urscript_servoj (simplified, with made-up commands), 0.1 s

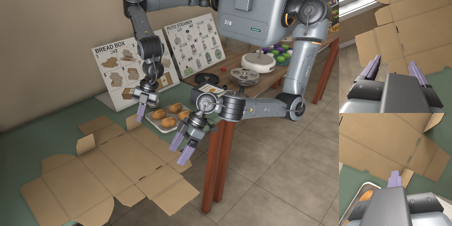R joints 86 27 -106 94 -64 -24 118, 558 -126 876, 36 -1 -93, 55 -80 23, 0. L joints 21 11 -19 95 -46 -71 38, 593 117 863, 54 -13 -83, -46 -87 -16, 80. Torso joints 424. Camera 1133 603 1520, -59 -58 -56, -70 71 1
right: servoj([1.5032, 0.4727, -1.8560, 1.6381, -1.1152, -0.4260, 2.0625])
right: rq_move(255)
left: servoj([0.3612, 0.1949, -0.3276, 1.6509, -0.8067, -1.2463, 0.6557])
left: rq_move(39)
set_torso([0.424])

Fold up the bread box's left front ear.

right: servoj([1.4787, 0.4627, -1.8797, 1.6109, -1.0721, -0.4380, 2.0435])
left: servoj([0.2858, 0.0667, -0.1480, 1.6781, -0.8423, -1.2989, 0.7583])
